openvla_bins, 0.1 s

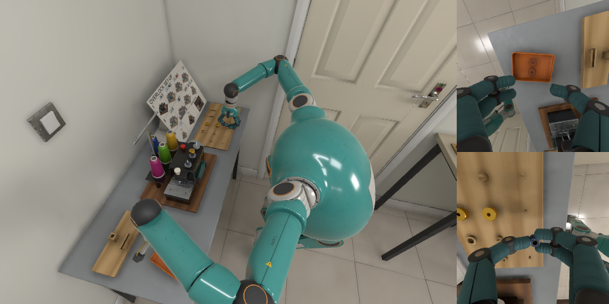R 3 -139 1266, -4 66 75, 97 21 -13, 5, tips 0 -12 128, 12 10 130, -12 10 130. L -205 302 720, -5 66 75, -87 -40 30, 50, tips 0 34 131, 12 -33 132, -12 -33 132. Base. Camera 918, 4 -66 -75

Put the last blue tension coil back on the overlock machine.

124 123 111 128 131 130 0 128 128 128 128 128 128 128 128 128 128 128 128 128 128 128 100 128 128 128 128 128 128 128 128 128 128 128 128
